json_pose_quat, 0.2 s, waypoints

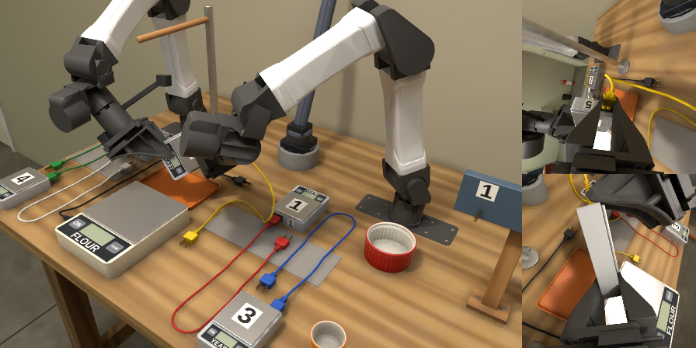R 298 -125 121, -12 68 -72, 73 55 39, 25. L 219 -33 143, -41 -77 -50, -3 55 -83, 19. Camera 818 483 576, -68 -49 -55, -59 81 0
{"right": {"position": [0.298, -0.125, 0.121], "rotation": [0.202, -0.354, -0.858, -0.313], "gripper": 0.025}, "left": {"position": [0.219, -0.033, 0.143], "rotation": [0.190, -0.088, -0.860, 0.465], "gripper": 0.019}}

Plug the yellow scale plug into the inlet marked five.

{"right": {"position": [0.297, -0.125, 0.120], "rotation": [0.201, -0.353, -0.859, -0.313], "gripper": 0.015}, "left": {"rotation": [0.196, -0.084, -0.859, 0.466], "gripper": 0.009}}
